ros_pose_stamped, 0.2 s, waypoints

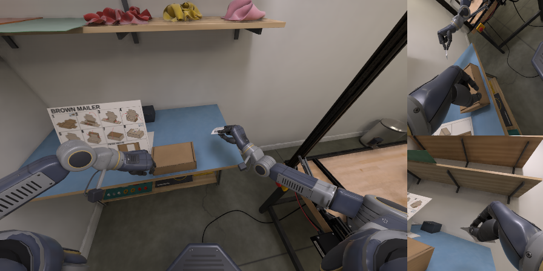R 578 -79 985, 61 68 -40, 48 8 87, 0, tips 15 39 124, 17 49 125, 6 45 63, -10 43 56, -22 42 50. L 388 220 948, 22 8 -97, -31 95 1, 0, tips 15 -36 125, 16 -58 126, 6 -44 74, -10 -40 67, -22 -39 60. Base. Head 0 45. Camera 116 1 1429, 70 0 -71, 0 -100 0
right_pose: {position: {x: 0.5775, y: -0.0790, z: 0.9855}, orientation: {x: 0.415, y: 0.726, z: 0.535, w: 0.114}}
right_gripper: {position: 0.0000}
right_thumb: {thumb_x: 0.0150, thumb_y: 0.0389, thumb_z: 0.1242}
right_index: {index_x: 0.0174, index_y: 0.0490, index_z: 0.1248}
right_middle: {middle_x: 0.0061, middle_y: 0.0450, middle_z: 0.0628}
right_ring: {ring_x: -0.0100, ring_y: 0.0430, ring_z: 0.0561}
right_little: {little_x: -0.0220, little_y: 0.0419, little_z: 0.0504}
left_pose: {position: {x: 0.3881, y: 0.2205, z: 0.9479}, orientation: {x: -0.153, y: 0.981, z: 0.024, w: 0.118}}
left_gripper: {position: 0.0000}
left_thumb: {thumb_x: 0.0153, thumb_y: -0.0360, thumb_z: 0.1246}
left_index: {index_x: 0.0159, index_y: -0.0577, index_z: 0.1258}
left_middle: {middle_x: 0.0061, middle_y: -0.0435, middle_z: 0.0744}
left_ring: {ring_x: -0.0098, ring_y: -0.0402, ring_z: 0.0665}
left_little: {little_x: -0.0216, little_y: -0.0391, little_z: 0.0601}
base: {forward: 0.0000, left: 0.0000, turn_left: 0.000}
head: {pan: -0.002, tilt: 0.786}

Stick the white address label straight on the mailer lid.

right_pose: {position: {x: 0.5755, y: -0.0794, z: 0.9868}, orientation: {x: 0.415, y: 0.727, z: 0.536, w: 0.115}}
right_thumb: {thumb_x: 0.0185, thumb_y: 0.0509, thumb_z: 0.1202}
right_index: {index_x: 0.0174, index_y: 0.0460, index_z: 0.1228}
right_middle: {middle_x: 0.0061, middle_y: 0.0450, middle_z: 0.0627}
right_ring: {ring_x: -0.0101, ring_y: 0.0432, ring_z: 0.0560}
right_little: {little_x: -0.0216, little_y: 0.0419, little_z: 0.0503}
left_pose: {position: {x: 0.3861, y: 0.2202, z: 0.9488}, orientation: {x: -0.153, y: 0.981, z: 0.023, w: 0.119}}
left_thumb: {thumb_x: 0.0153, thumb_y: -0.0361, thumb_z: 0.1246}
left_index: {index_x: 0.0158, index_y: -0.0576, index_z: 0.1258}
left_middle: {middle_x: 0.0063, middle_y: -0.0435, middle_z: 0.0750}
left_ring: {ring_x: -0.0099, ring_y: -0.0401, ring_z: 0.0669}
left_little: {little_x: -0.0212, little_y: -0.0392, little_z: 0.0604}
base: {forward: 0.0004, left: 0.0000, turn_left: 0.000}
head: {pan: -0.004, tilt: 0.786}
